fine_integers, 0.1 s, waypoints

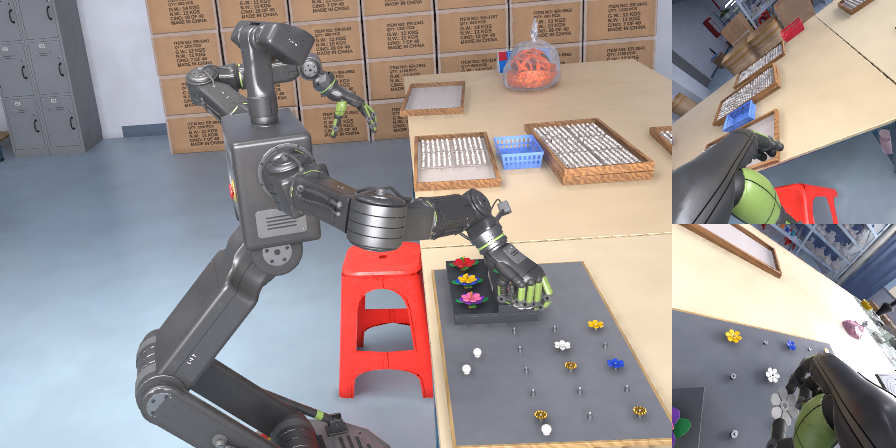R 432 -425 82, 0 -1 -100, 62 -78 1, 18, tips 17 22 107, 17 68 107, 6 43 69, -10 41 61, -22 40 55. L 314 455 254, 0 0 -100, -100 0 0, 96, tips 15 12 123, 21 -106 124, 4 -106 125, -13 -107 122, -28 -104 102. Base. Camera -154 -1725 815, 17 92 -35, 97 -21 -9
43243,-42451,8155,29603,10339,9,1834,1680,2242,10672,1711,6815,10741,641,4337,6866,-999,4069,6120,-2178,4027,5525,31358,45540,25395,22210,-22208,1,9600,1501,1197,12309,2112,-10564,12424,398,-10618,12530,-1257,-10691,12154,-2817,-10436,10223,0,0,0

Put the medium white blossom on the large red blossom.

42773,-34739,9563,29984,9338,-100,1731,1663,2271,10563,1696,6631,10691,639,4337,6920,-1012,4041,6175,-2095,3924,5661,31348,45538,25401,22210,-22208,6,9600,1500,1197,12309,2112,-10564,12424,398,-10618,12530,-1257,-10691,12154,-2817,-10435,10223,10,41,1
